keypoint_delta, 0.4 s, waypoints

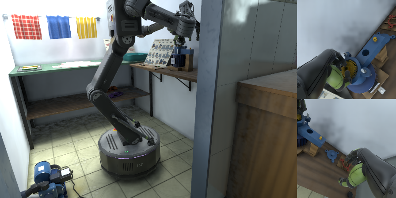R 322 8 1332, 0 100 1, 86 0 51, 56, tips 15 11 124, 21 82 126, 4 83 126, -13 83 122, -28 85 109. L 268 66 1626, -1 100 1, -98 -1 -19, 6, tips 17 -32 107, 18 -60 108, 6 -45 62, -10 -43 56, -22 -41 51. Base. Camera 1027, -1 32 95, 100 3 0

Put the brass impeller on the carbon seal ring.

R500500500503500502496500497t500500500i500500500m500500500r500500500l500501501 L500502499506500501494500499t500490495i502513493m500500500r500500500l500500500 B500500500
